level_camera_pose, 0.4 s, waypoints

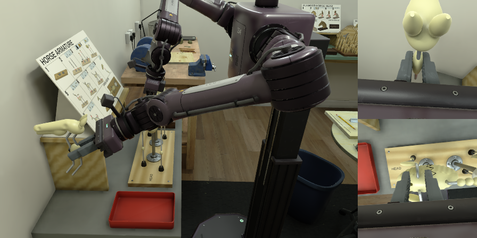R -113 460 918, -26 97 1, 2 0 100, 23. L -254 411 555, -88 42 -23, -25 0 97, 14. Base. Camera 705, 1 49 87, 100 -2 0
R472615480474597501502500600023 L436603389412542477475500597014 B500500500

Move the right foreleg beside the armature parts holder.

R471619480474597501503500600023 L436603389412541477475500597000 B499500500
